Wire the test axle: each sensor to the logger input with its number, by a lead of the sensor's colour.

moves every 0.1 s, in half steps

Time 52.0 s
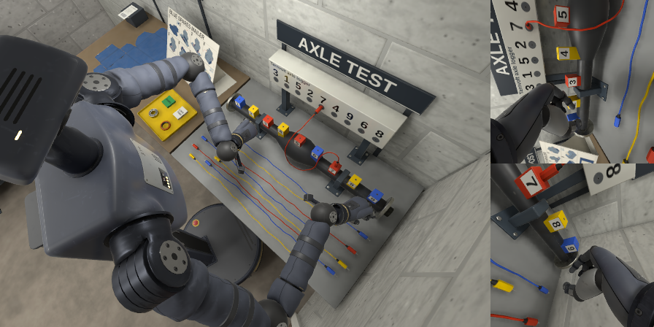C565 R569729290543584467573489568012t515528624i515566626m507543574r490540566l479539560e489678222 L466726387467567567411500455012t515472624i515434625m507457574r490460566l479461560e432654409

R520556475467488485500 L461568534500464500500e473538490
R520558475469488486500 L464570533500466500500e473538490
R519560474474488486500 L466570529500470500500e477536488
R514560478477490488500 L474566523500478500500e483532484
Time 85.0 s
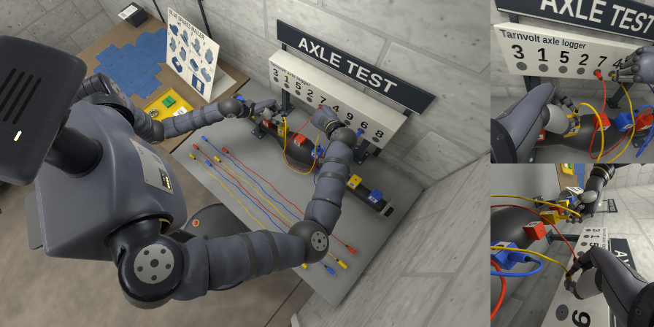C565 R548702375546571553424500566003t515534624i516559624m507545563r490543556l478542550e514653265 L507712386562569461445503417002t516465624i516440625m507455562r490457556l478458551e385694373

R504500505t500509497i501491497 L500508500t501488496i502512496
R508500506t500511497i502489497 L502512501t501486495i502514495
R510500510t500509497i501491497 L502516501499500502500t501484494i502516494
R514502512t500511497i502489496 L502518501498500504500t501482493i503518493
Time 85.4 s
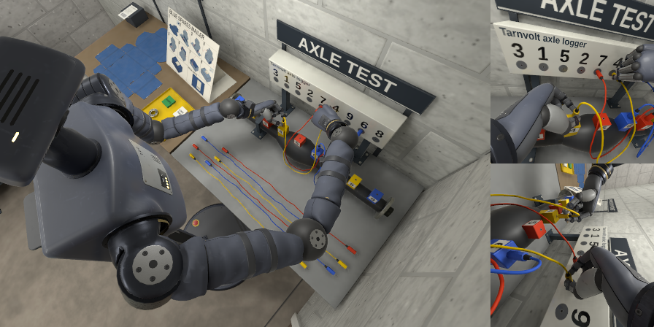C565 R549701375546571553424500566002t516534623i516558625m507545563r490543556l478542550e514653266 L507713386561569461445502417001t516464624i516441625m507455562r490457556l478458551e385694373

Rt500513496i502487495 L502518501t501480492i504520492
R508502506t500516495i502485494
Rt500518494i503483494
Rt500520492i503481492
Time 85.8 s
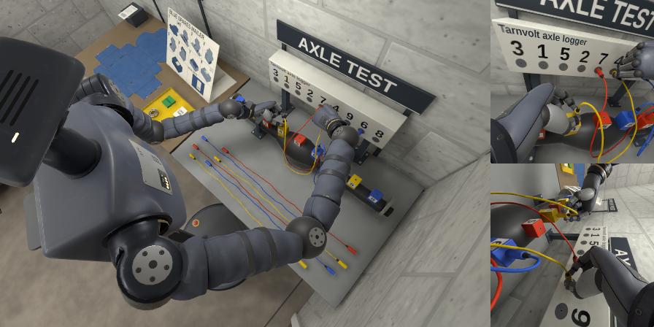C565 R550701376546571553424500565001t516535624i516558625m507545563r490543556l478542550e514653268 L507714386561569461445502417001t517464623i520441625m507455562r490457556l478458551e385694373

hold
Rt500519493
hold
Rt501522491i505477490 Lt500486495i499517493
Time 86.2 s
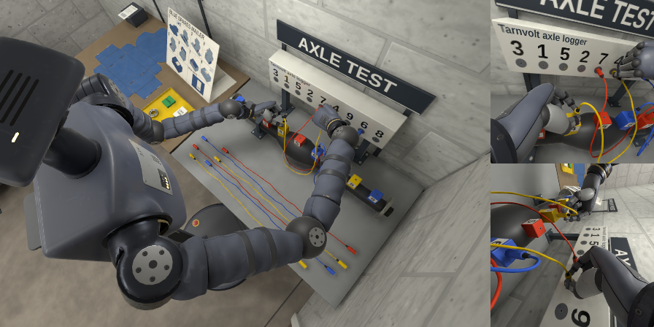C565 R550701376546572553424500565001t516535623i516558624m507545563r490543556l478542550e514653268 L507714386561569461445502417001t517464623i520441625m507455562r490457556l478458551e385694373

Rt501526489i505474488 L502502501t500495498i499505498
R508502506t501528488i505473487 L500496500t500501500i501499500e497498505
R511500508501502498500 L503492499504500502500t500502500i502498500e502498505
R514500512i505473486 L505484498507500504500
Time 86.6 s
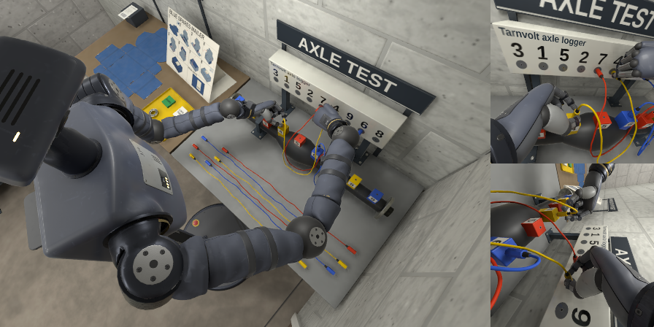C565 R550702376546571553425500566001t516536624i517558625m507545563r490543556l478542550e514653268 L506713385560570462445503417004t517466624i519438625m507455562r490457556l478458551e385694374

R515500515 L508480498509500505500t501501500
R517500516 L508484498510500507500
L508492502t500502500i499500500m500501503r500501502l500501501
R512502511 Lt499503500i498499500m500501506r500503503l501503503
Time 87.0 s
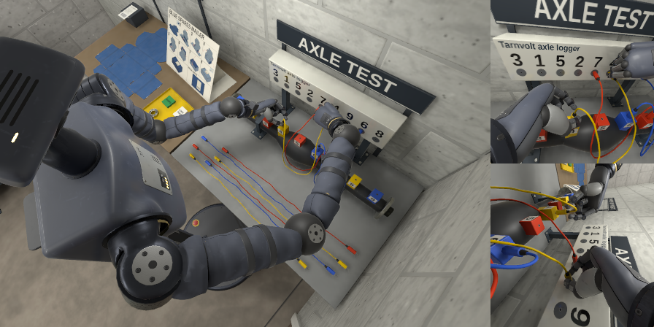C565 R551701377546571553425500566001t517535624i516557624m507545563r490543556l478542550e513653270 L507709385558574466445505417005t517467624i519438625m507456564r490458557l478459551e387694373

Rt502528487i505474487 Lt498503501i497498501m499500507r500502506l500501504
Lm499500506r500501504l500501503
Li498499500m500500506l500499504
Lm500501504r500500502l501501504
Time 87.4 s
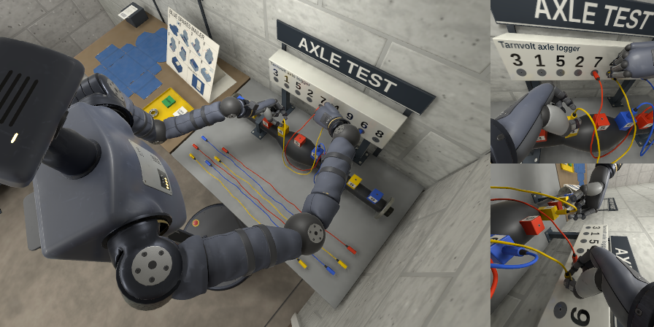C565 R551701377546571553425500566000t517536623i516558624m507545563r490543556l478542550e513653270 L507709385558574466445505417009t516470625i516436626m506456572r490460562l478460556e388694373

L503504506m500500502r500500502l501501504
L505506507m500500501r500500502
L507504508r500500502
Lr500500502
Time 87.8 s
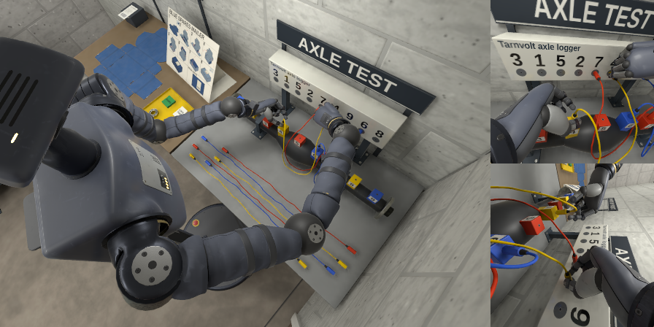C565 R551701377546571553425500566000t517536623i516558624m507545563r490543556l478542550e513653270 L508710385558574466445505417008t515470625i516436625m506457574r490460564l479461559e388694374

Lr500500502
hold
Rt501525489i505475488 Lt500496500i500503500
R505500503t500521492i503480491 L502500501t500494500i500504500
R497500496500500500500t500515495i503485495 L502498496500500500500i500505500
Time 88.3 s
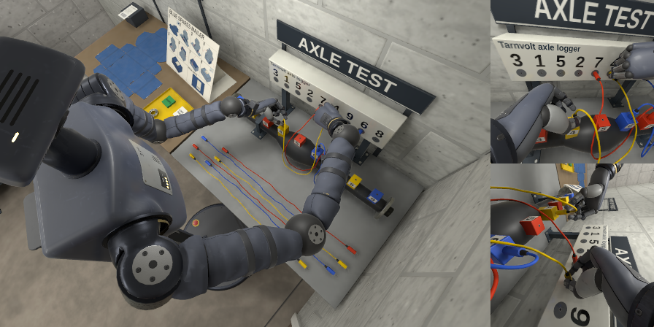C565 R551701377546571553425500566001t516535624i516558624m507545563r490543556l478542550e513653269 L508709385558574466445505417003t516466625i516439625m506457574r490460566l479461560e388694374

R496500498t500506498i501494498 Lt499495500i500505500
Rt501500500i500500499 Lt499495500i500505500
Rt501499500i499501500 Lt500495500i501505500
Rt501498500i500502500 L498502499t500498499i500502499
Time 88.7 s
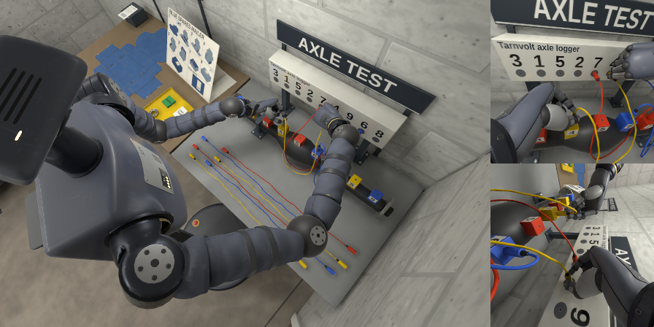C565 R550701377546571553425500566005t517533624i516560625m507545563r490543556l478542550e514653268 L508709385558574466445505417000t515462625i516443626m506456574r490460566l479461560e388694373

R498500499t501497500i500503500 Lt501495498i501506498m500500499r500500499l500500499
Lt501490496i502509496m500500497r500500497l500500497
Ri500501500 Lt501489496i502511496l501500497
R500500500t499498500i500502500m500499505r500498503l500498504 Lt501489496m500500497r500500497l501499497
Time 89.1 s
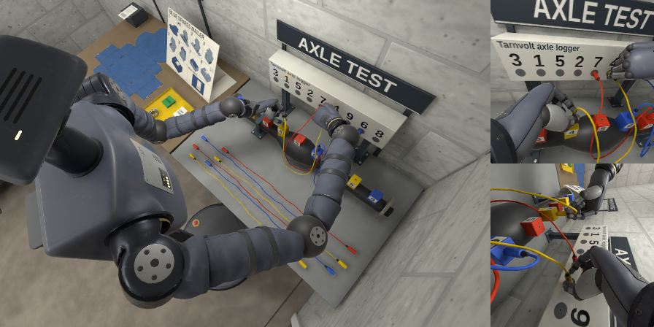C565 R550701376546571553425500566008t517530624i516562625m507545563r490543556l478542551e514653268 L508710385558574466445505417000t516461624i517444625m506456571r490460563l479461557e388694373

Rt498498500i499502500m500499504r500499503l500499503 L498504504m500500497r500500497l501499497
Rt498498500i499502500m500499508r500498506l501498505 L499512506m500500497r500500497
Rr500499503l501499503 L497520505501500503500t501489496m500500497r500500497l500500498
R502500501i500501500m500501504r500500502 L496530503499500506500i502511496m500500497r500499497l500500498
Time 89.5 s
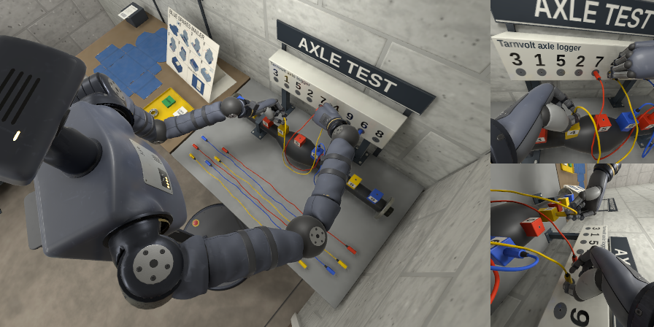C565 R550701376546571553425500566011t515529624i515565625m507543571r490541562l478540556e514653268 L508711385558574466445505417000t518460624i517444625m507456567r490460559l479460554e387694373

Rm500500502r500500502l500500502 L496538500m500500497l500500498
Rm500500502 L496546500500500509500m500500497r500499498l500499498
Rr500500502l500500502 L496548498500500509500
Rm499500502r500500502 L496556498499500511500m500499498r499499499l500499499
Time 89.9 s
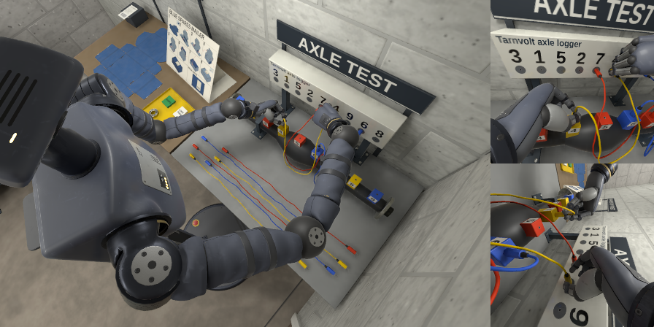C565 R550701376546571553425500566011t515528624i515566625m507543573r490541564l478539558e514653268 L507712385558574466445505417000t520460624i518444625m507456564r490459557l479459552e387694373

Rl501500502 L496556498
L496556498
Rr500499501 Lr500499499l500499500
hold
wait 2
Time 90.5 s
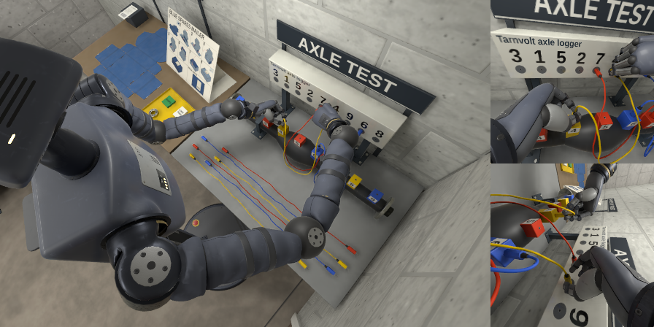C565 R549701376546571553425500566011t515528624i515566625m506543574r490540566l479539560e514653268 L507713385558574466445506417000t520460624i518444625m507455563r490458556l478458551e387694373

R508504506
R511508508
R512508511
hold
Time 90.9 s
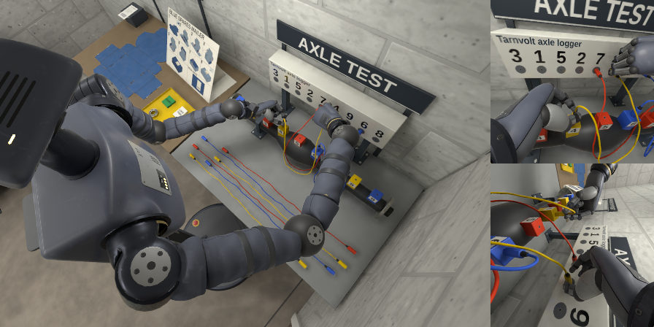C565 R550701377546571553425500566011t515528624i515566625m506543574r490540566l479539560e513653269 L507713385558574466445506417000t520460624i518444625m507455563r490458556l478458551e387694373

R508506506
hold
hold
R499490497500502500500 L498540499497500510500
R490472488500504500500 L498522499499500506500t496490497r500499500
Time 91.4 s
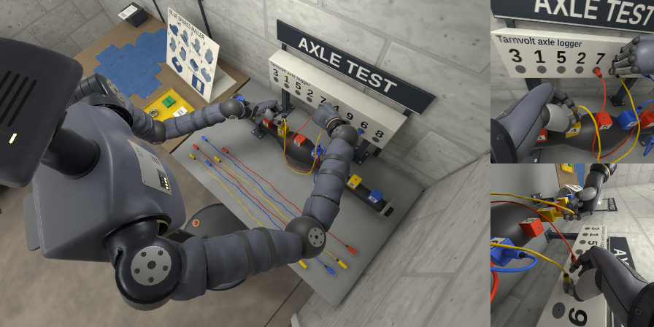C565 R549699376547571553425500566011t515528624i515566625m506543574r490540566l479539560e514653268 L507712385558574466444505417000t520460624i518444625m507455563r490458556l478458551e387694373

R482454474500508500500e528470440 L500506500501500503500t495495499i499507498m500500502r500500502l501501501
R474446459502512501500 L500494500501500498500t495504500i498498500m500501507r500501504l500501503
R470450434505520503500 L498492499t496510500i498491500m500500507r500501506l501503506
R468464415509526505500 L497492501t497511500i498490500m500500504r500501504l501502506
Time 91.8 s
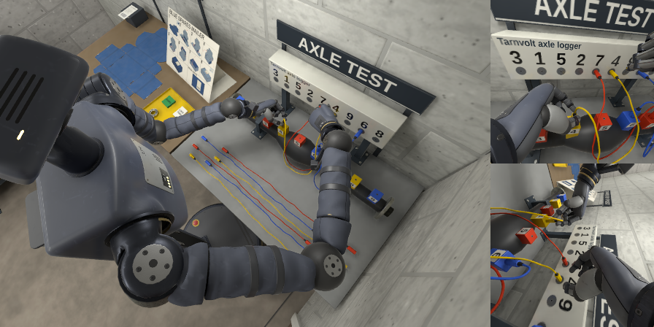C565 R545689365553570548434498575011t515528624i515566625m506543574r490540566l479539560e519646252 L507711386558574466444506417005t516467624i516439625m507456570r490459561l479461556e387694372

R474488404514530508500 L491482504t499509500m500500502
R481510404517532507500 L484466505502500501500t500503500m500500502r500500502l500500502
R489524406517534507500 L482444504504500505500i500499500r500500502l500500502e500492525
R494528409517534507500 L482428500507500508500i500501500m500500502r500500502
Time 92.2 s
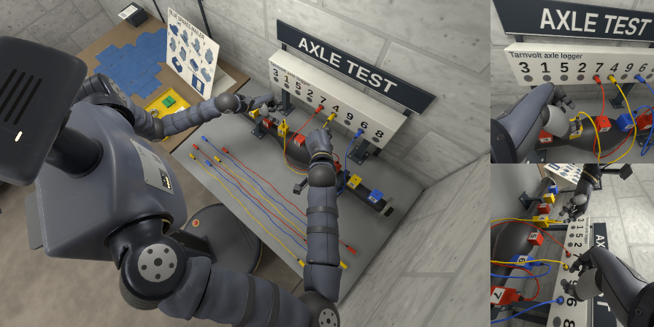C565 R541691344560567543453486587011t515528624i515566625m506543574r490540566l479539560e514651228 L504702386557576468445507417013t515472624i515433625m507456572r490459564l479461559e386693375

R496530410515534506500 L469426490514500512500i500501500r500500502
R497528408516534504500 L448440479523500517500m499500502r500501501
R496528405516534504500 L426474469530500516500r500501501
R496530405515534506500 L410508465533498515500m500501501
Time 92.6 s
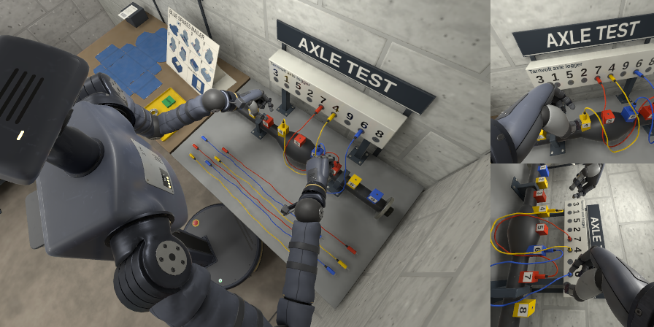C565 R541696324567565535477474594011t515528624i515566625m506543574r490540566l479539560e497664210 L492693382548586482444515419012t515472624i515434625m506456574r490460566l479461560e384693377

R499534409513536505500 L403528466533498515500e412492478
R505540410509538505500 L403534469533498515500e409486476
R512550414503538504500 L412540473532498517500e420486475
R522560421495538504500 L425544478529500522500
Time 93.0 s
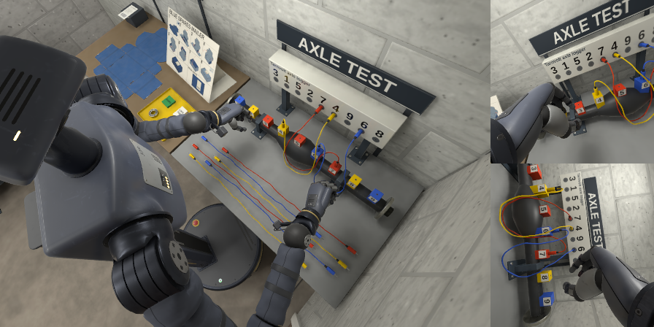C565 R543705305572566520503468595011t515528624i515566625m506543574r490540566l479539560e476673201 L471701377538593504443527423011t515472624i515434625m506457574r490460566l479461560e366690372

R530566432488536505500 L440546484527500526500
R534568441484536505500 L453548491525500529500
R535570446482534504500 L462548495521498532500
R537570447482534504500 L467546498519498533500
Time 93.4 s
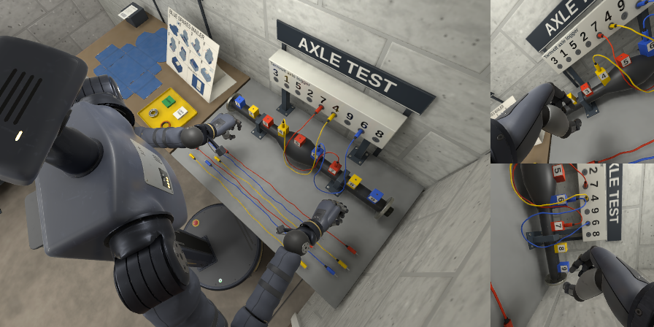C565 R550719291572569494528479594011t515528624i515566625m506543574r490540566l479539560e464681205 L461710375517596521437527427011t515472624i515434625m507457574r490460566l479461560e360690368

R536568449482534504500 L472546501517500532500
R536568449481534506500 L477546501516500534500
R537568447481532506500 L480546503516498534500e523510494
R536570449482532504500 L480546503516498534500
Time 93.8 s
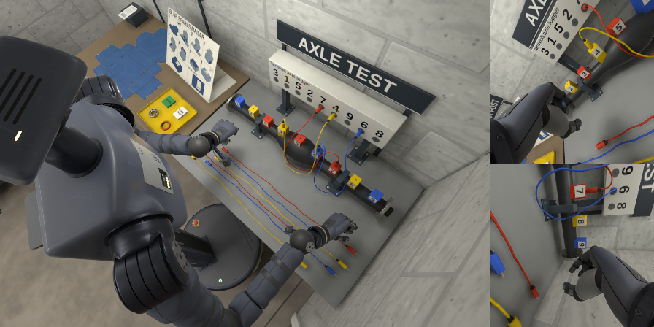C565 R558734278565569468550492586011t515528624i515566625m506543574r490540566l479539560e460688215 L454720376493594533432520430011t515472624i515434625m507457574r490460566l479461560e363691366

R533568456485528503500 L480546503516498534500
R526566464487522502500 L478546504516498534500
R516556479493514501500 L478548504516500534500
R506544492496506500500 L478548504516500534500
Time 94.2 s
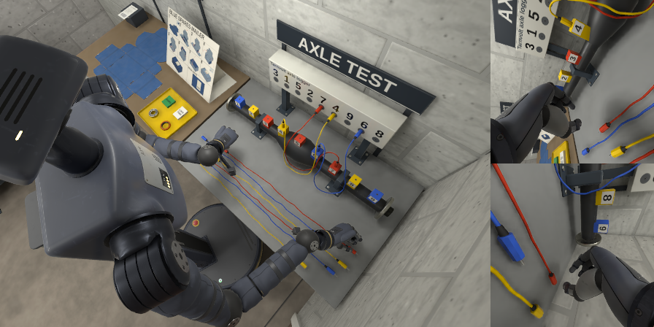C565 R562747271558567454562499578011t515528624i515566625m506543574r490540566l479539560e459693226 L449730378471585544428511431011t515472624i515434625m507457574r490460566l479461560e368693364

R501524498 L478552502517498532500
R500508500500500500500 L478556502517498532500
L480556503514500528500
L483556502512500524500e522506496
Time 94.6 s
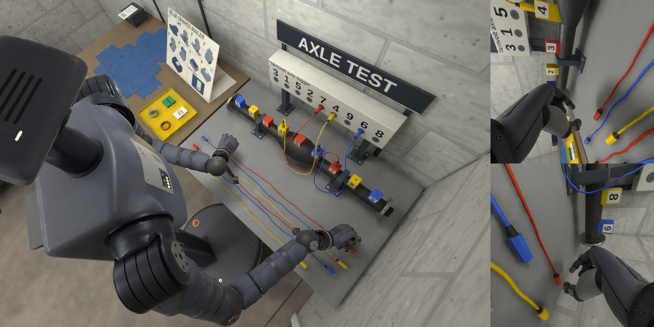C565 R562749271558567454562500578011t515528624i515566625m506543574r490540566l479539560e458693228 L444741378453571552427503431011t515472624i515434625m507457574r490460566l479461560e372695361

L487550502508500515500
L495542502502500508500
L498524499
L500508500
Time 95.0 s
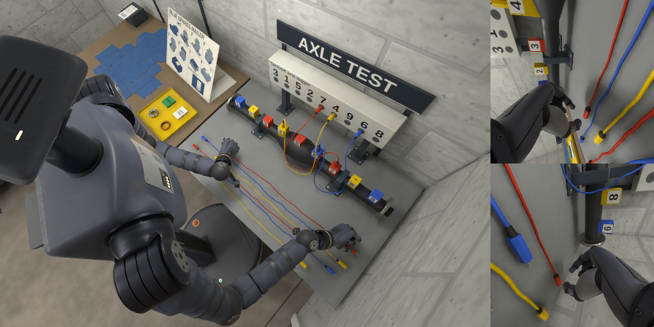C565 R562749271558567454562500578011t515528624i515566625m506543574r490540566l479539560e458693228 L443748379449567554428500431011t515472624i515434625m507457574r490460566l479461560e375696360

hold
hold
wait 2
R497498496 L498498499
R496496495 L497496496
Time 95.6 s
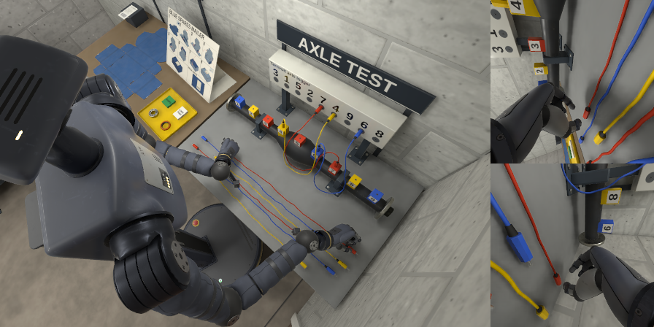C565 R562748270558567454562500578011t515528624i515566625m506543574r490540566l479539560e458693228 L442748379449567554427500431011t515472624i515434625m507457574r490460566l479461560e375695360

R496496495
L499498497
hold
hold
R500502500i500502500 L500504500
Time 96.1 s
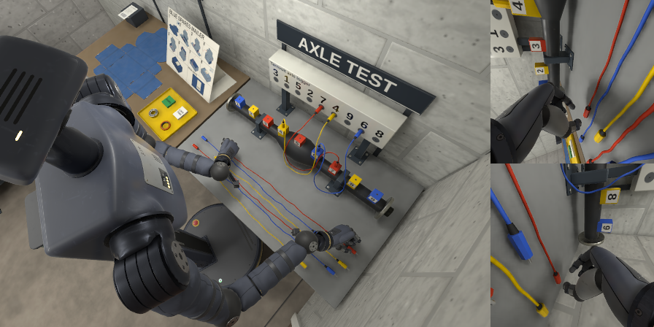C565 R562748270558567454562500578011t515528624i515566625m506543574r490540566l479539560e458693227 L442748378449567554427500431011t515472624i515434625m507457574r490460566l479461560e375695360

R499518497t500504500i500497500 L499520502t500496500i500504500
R501534494i500497500 L500536504
R500540496 L501540503t500501500i500501500
R501532498i500497500 L501534503t500495499i501506499m500500499l500500499
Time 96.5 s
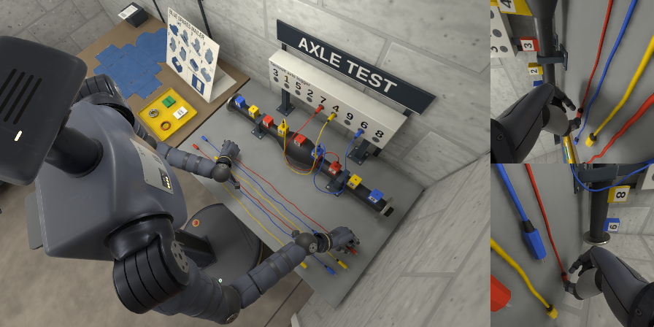C565 R562754269558567454562500578007t516532624i516564625m506543574r490540566l479539560e457694230 L442754379449567554427500431007t515469624i515437625m507457574r490460566l479461560e376696359

R500520500t500503499m500500499 L500520500t500498500i500501500m500499500l501500500
Rt500500501i499499500m500501500 Lt501494499i501506499l500500499
Rt501504499i500497499 L498506504t503487497i502512496m500500497r500500497l500500498
R501506498t502511497i502489497m500500498r500500498l500500498 Lt503486496i502514495l501500497
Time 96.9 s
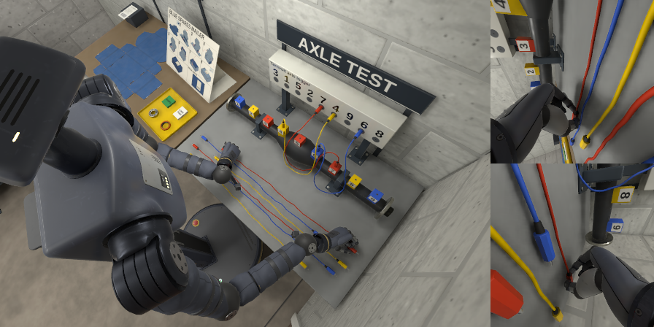C565 R562755269559567454562499578005t514533624i515563625m506544574r490540566l479539560e457694231 L442756378449567554428500431004t513468624i516442625m507456573r490460565l479461559e377696359

Rt503518494i503482494m500500497r500500497 Lt504482494i503516494m500500497r500500497
Rt502516494i503482493m500500497r500500497l501500497 Lt504481494i503516494m500500497r500500497l501499497
Rm500500497r500500497 Lm500500497r500500497
Ri503482494m500500497r500500497l501501498 Li503516494m500500497r500500497l500500498
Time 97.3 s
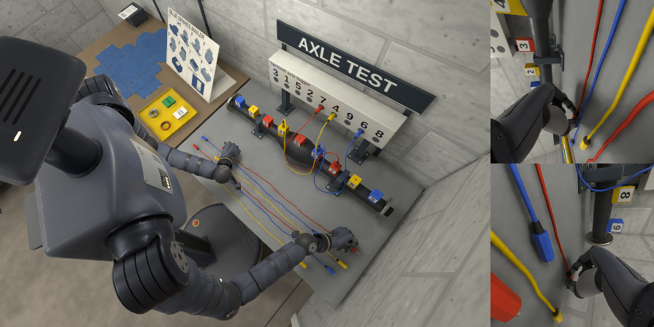C565 R562755269559567454562499578000t515537623i516561624m506544571r490540562l479539557e457694231 L442756379449567554428501431001t513466624i516443624m507456569r490460561l479460555e377696359

Ri503483494m500500497r500500497l500500498 Lt504481494m500500497r500500497l500500498
Rm500500497r500500497l500500498 Lm500500497l500500498
R499502497 L497504501
R499486497m500500497r500501497l500501498 L497492501i502517493m500500497r500499498l500499498
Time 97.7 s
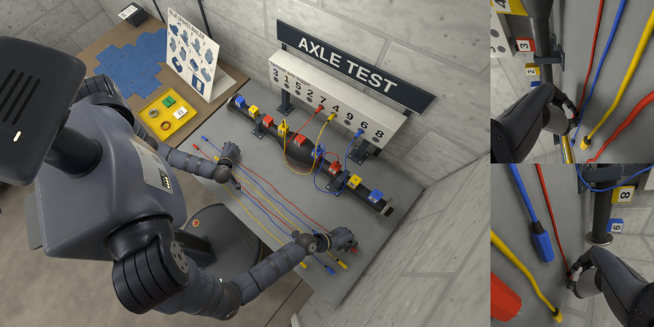C565 R562755269559567454562499578000t515537623i516561625m506544567r490540559l479540554e457694231 L442755379449567554428501431001t513466624i517443625m507456565r490460558l479460553e377696359

R498464499 L498474499
R493436510505502503500t502509497i502489496m500500497l500501498 L500452500499502502500t504484495i503515495m500499498
R481422522512504504500t501504499i501494498m500501498r500501499l500501498 L502436501499506502500t503490497i502509497r499499499l500499499
R469424538520504509500m500501498 L504424505499514506500t503492498i501507498e489492528
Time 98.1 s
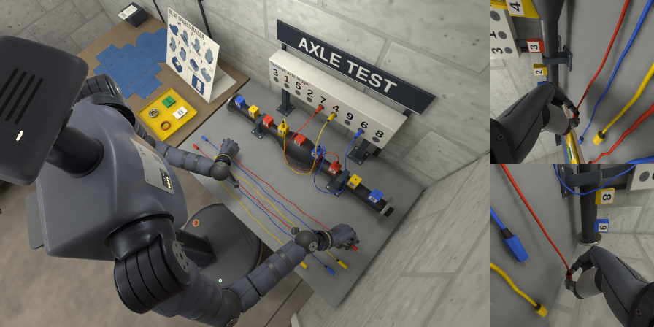C565 R560744271557570456563497577002t515536623i516560625m506544564r490541557l478541552e457693226 L443747379450567555426499433002t513466624i517443625m507455563r490459556l478459551e374695360

R460434553530506512500t501507498i501493498r500501499 L511420506496520512500r499498499e489494521
R455446562534508513500t500507498i500494498r500501499 L514424508495524513500t502490497i501509497e489496508
R454456561535508514500r499502499 L514430508494526515500t502488496i502511496e492496511
R455460560535508514500t501507498 L514438508496528516500t501486495i502513495
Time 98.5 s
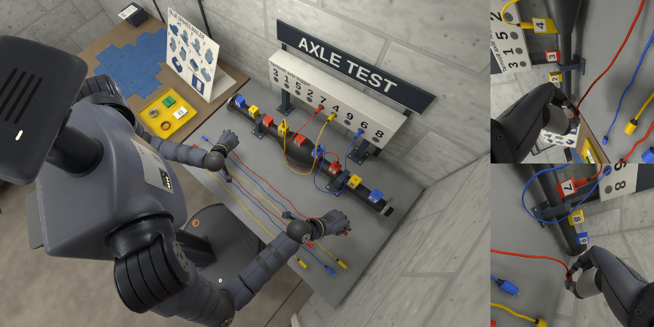C565 R551733284548583472568486572002t515535624i516560625m506545563r490543556l478542551e453694226 L445730380453565560416490446002t514467624i516443625m507455563r490457556l478458551e372694364

R455462560536508513500 L517442507496528516500t501491497i501508497
R455464560536508513500 L517444507494528515500
R455464560535508514500 L514446508494528515500e502498505
R455464558535508514500e483504516 L514446508494528515500t501491498e504500502
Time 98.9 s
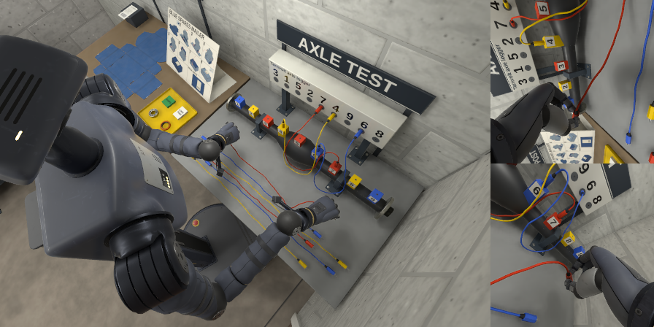C565 R540725298538592492574475563002t515535624i516560625m506545563r489543556l478542551e447696232 L449718382460562567409478465003t514467624i516443625m507455563r490457556l478458551e373693369

R454464557534508513500e495500497 L516446508495528513500i501509497
R454466557535508512500e496500498 L521446511494530511500i501508498
R455466560536508513500e491502504 L523448517495530509500
R453466563535508514500e499500502 L526450523495530504500
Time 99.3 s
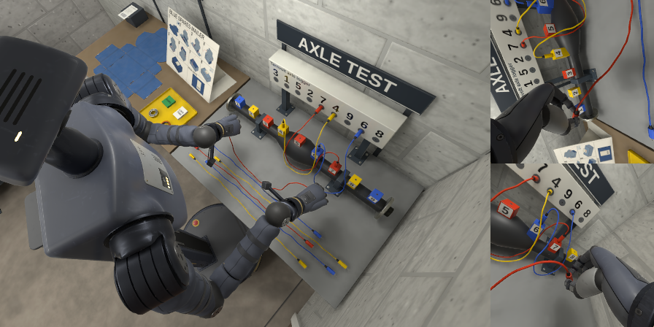C565 R530718311529594515580467550002t515535624i516560625m506545563r489543556l478542551e445696232 L454707385470562572406470487003t514466624i516442625m507455563r490457556l478458551e376692374

R451464567535508514500e501502507 L530456525495532502500
R450464576533508515500e505504521 L531460526495532497500t501491497i502510496
R449468586530508516500e513506532 L533464531495530493500
R454470594526510516500e526504541 L536470535494528490500t501488497i502511496
